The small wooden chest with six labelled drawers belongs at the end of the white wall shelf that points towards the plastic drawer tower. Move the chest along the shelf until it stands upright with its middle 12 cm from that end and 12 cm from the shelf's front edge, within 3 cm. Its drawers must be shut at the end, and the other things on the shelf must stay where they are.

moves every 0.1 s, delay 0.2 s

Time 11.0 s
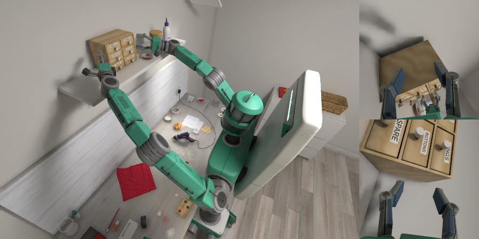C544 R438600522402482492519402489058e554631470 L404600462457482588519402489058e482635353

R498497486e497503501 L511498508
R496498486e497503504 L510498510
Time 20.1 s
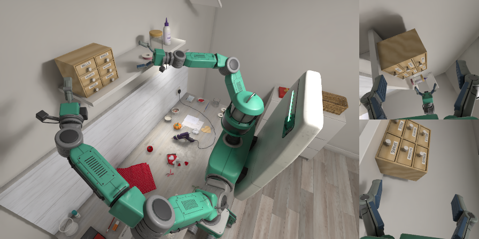C544 R450597468405481474521403493115e582627504 L405597386471481594518403485116e487638292

done
